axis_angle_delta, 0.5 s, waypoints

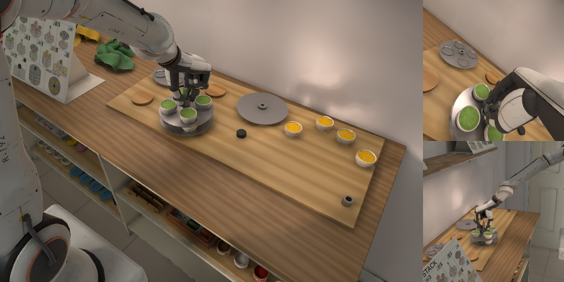R 644 136 958, 0 0 -100, 100 0 0, 16, tips 22 46 176, 34 84 179, 9 84 178, -14 61 79, -31 60 72. Base. Camera 55 -348 1514, 60 39 -70, 55 -83 1

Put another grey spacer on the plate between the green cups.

position: 0.0 0.0 0.1; rotation: 0.06 -0.39 -0.92 0.8; gripper: 2.2; thumb: 0.0 -0.2 -0.1; index: 0.0 0.4 -0.1; middle: 0.0 0.4 0.0; ring: 0.0 0.0 0.2; little: 0.1 -0.1 0.2
base: 0.0 0.0 0.0
